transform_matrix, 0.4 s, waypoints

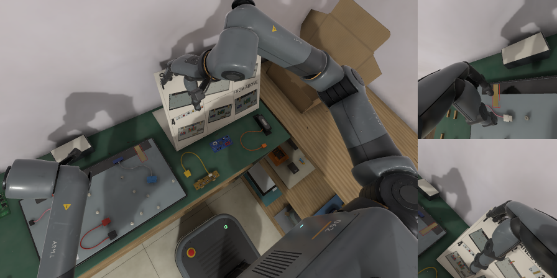R 571 -7 275, 0 0 -100, 97 23 0, 96, tips 17 -13 122, 29 106 124, 6 107 125, -18 107 121. L 558 397 80, -22 -1 -97, -82 -54 20, 28, tips 9 -4 123, 24 -53 124, 6 -45 65, -13 -42 58. Base. Camera 280 197 733, 27 -37 -89, -54 -82 18
right matrix: -0.232 0.973 0.000 0.571 0.973 0.232 0.000 -0.007 0.000 0.000 -1.000 0.275; gripper: 0.096; thumb: 0.017 -0.013 0.122; index: 0.029 0.106 0.124; middle: 0.006 0.107 0.125; ring: -0.018 0.107 0.121
left matrix: 0.527 -0.820 -0.223 0.558 -0.843 -0.538 -0.013 0.397 -0.109 0.195 -0.975 0.080; gripper: 0.028; thumb: 0.009 -0.004 0.123; index: 0.024 -0.053 0.124; middle: 0.006 -0.045 0.065; ring: -0.013 -0.042 0.058
base: 0.000 0.000 0.000

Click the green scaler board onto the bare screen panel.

right matrix: -0.246 0.969 0.001 0.570 0.969 0.246 0.000 0.002 0.000 0.001 -1.000 0.274
left matrix: 0.544 -0.809 -0.223 0.551 -0.831 -0.555 -0.012 0.406 -0.114 0.193 -0.975 0.079; thumb: 0.009 -0.005 0.123; index: 0.024 -0.053 0.123
